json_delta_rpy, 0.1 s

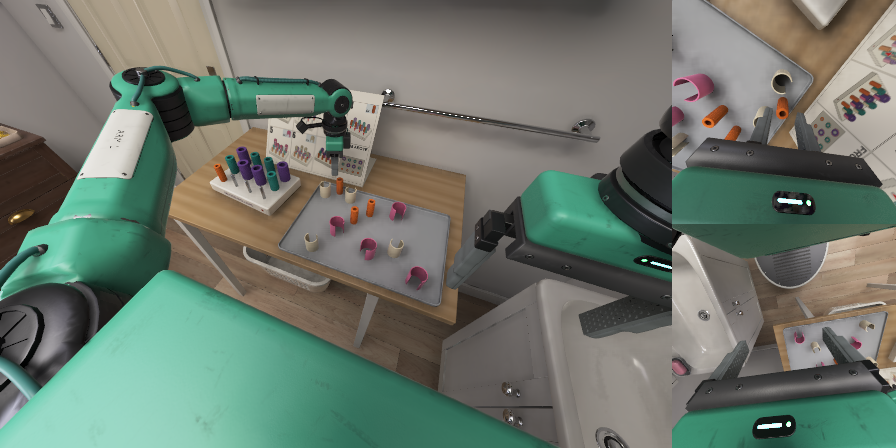R 269 -105 347, 0 1 -100, 0 100 1, 110. L 678 260 114, 0 0 -100, 93 37 0, 34. Camera 126 29 558, 58 24 -77, 38 -92 0

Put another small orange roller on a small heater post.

{"left": {"position": {"x": 0.9, "y": -3.6, "z": -7.0}, "rotation": {"roll": 0.0, "pitch": -0.2, "yaw": -0.3}}}
